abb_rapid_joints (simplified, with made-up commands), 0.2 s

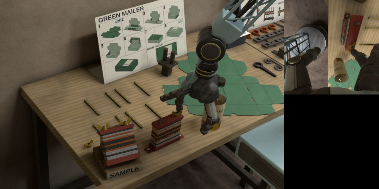R joints -25 7 16 144 -5 28 45, 346 241 133, 1 1 -100, 100 0 1, 97, tips 0 -48 175, 30 124 157, 0 73 176, -30 125 157. Torso joints 511. Base. Camera -396 1070 1030, 62 -51 -60, -58 -81 8
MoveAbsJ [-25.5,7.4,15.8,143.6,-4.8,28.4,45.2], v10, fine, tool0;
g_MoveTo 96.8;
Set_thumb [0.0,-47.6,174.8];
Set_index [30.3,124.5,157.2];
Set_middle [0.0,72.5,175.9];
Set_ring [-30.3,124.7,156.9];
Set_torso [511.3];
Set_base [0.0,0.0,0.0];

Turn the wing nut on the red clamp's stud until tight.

MoveAbsJ [-24.7,8.3,15.6,142.4,-4.7,29.4,43.5], v50, fine, tool0;
g_MoveTo 57.2;
Set_thumb [0.0,-40.6,174.8];
Set_index [30.3,123.5,158.2];
Set_middle [0.0,44.5,178.9];
Set_ring [-30.3,121.7,158.9];
